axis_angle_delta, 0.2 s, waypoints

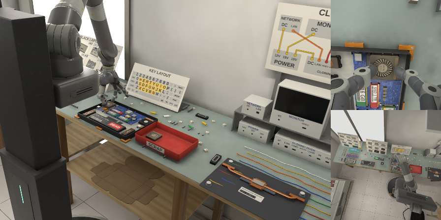R 514 242 48, 0 0 -100, 100 -3 0, 32, tips 0 -29 176, 30 114 165, 0 26 179, -30 113 166. Base. Camera -566 -876 768, 74 50 -45, 59 -81 6

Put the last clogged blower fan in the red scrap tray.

position: -0.7 -3.1 4.8; rotation: -0.70 -0.35 -0.63 0.5; gripper: 1.8; thumb: 0.0 3.6 -1.6; index: 0.0 -1.2 0.7; middle: 0.0 -5.0 -2.9; ring: 0.0 -1.3 0.8
base: 0.0 0.0 0.0
